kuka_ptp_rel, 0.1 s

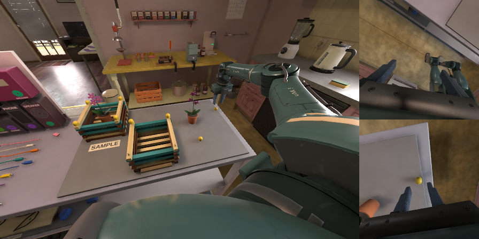R joints 91 56 -113 41 -73 76 -3, 513 -580 77, 0 0 -100, -24 -97 0, 40. L joints 140 92 -130 132 -84 99 -139, 297 358 190, -1 0 -100, -1 -100 0, 110. Torso joints 430. Base. Head -31 43. Camera 100 -43 513, 62 -38 -68, -52 -85 0

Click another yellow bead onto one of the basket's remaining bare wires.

R: PTP_REL {A1 -0.38, A2 -0.09, A3 0.07, A4 -0.20, A5 0.11, A6 -0.26, A7 -0.12}
